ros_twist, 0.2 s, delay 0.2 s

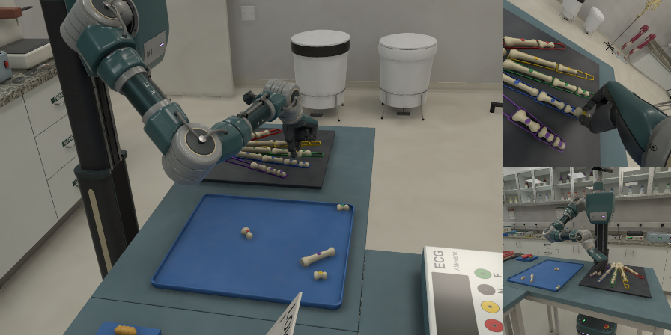R 428 115 62, -1 -1 -100, 28 96 -1, 0, tips 15 35 124, 16 55 126, 6 45 65, -10 41 58, -22 41 52. Base. Camera 651 -1130 687, -24 85 -47, 97 24 -6

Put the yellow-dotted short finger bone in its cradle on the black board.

twist: {linear: {x: 0.000, y: 0.241, z: -0.010}, angular: {x: 0.01, y: -0.03, z: 0.67}}
gripper: {position: 0.000}
thumb: {thumb_x: 0.000, thumb_y: 0.000, thumb_z: 0.000}
index: {index_x: 0.000, index_y: 0.000, index_z: 0.000}
middle: {middle_x: 0.000, middle_y: 0.000, middle_z: 0.000}
ring: {ring_x: 0.000, ring_y: 0.000, ring_z: 0.000}
little: {little_x: 0.000, little_y: 0.000, little_z: 0.000}
cmd_vel: {linear: {x: 0.000, y: 0.000}, angular: {z: 0.00}}
